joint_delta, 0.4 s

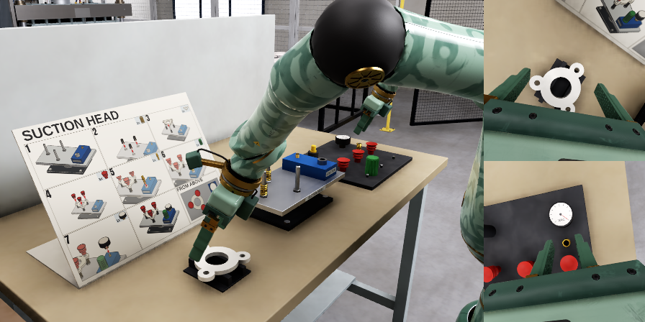R joints 45 67 -44 110 81 -85 -115, 514 -383 87, 43 -1 -90, -5 -100 -1, 36. L joints -51 122 27 108 -128 47 64, 515 401 73, 41 11 -91, 26 -97 0, 110. Torso joints 313. Base. Camera 75 951 482, 52 -78 -35, -83 -56 0

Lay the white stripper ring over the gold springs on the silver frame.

R489495497494483515496500 B500500500
